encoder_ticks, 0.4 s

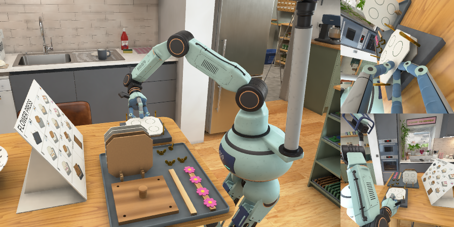R joints 42 50 81 47 100 28, 425 -170 994, 2 92 -40, 2 -40 -91, 7, tips 0 -15 147, 9 4 146, -9 4 145. Torso joints 287. Base. Camera 654 996 1545, -28 -87 -40, -96 29 2
2527,2613,2969,2588,3182,2365,7,0,-15,147,9,4,146,-9,4,145,287,0,0,2048

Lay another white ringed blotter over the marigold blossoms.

2543,2631,2929,2579,3205,2374,24,0,-17,146,19,12,147,-18,12,147,287,0,0,2048
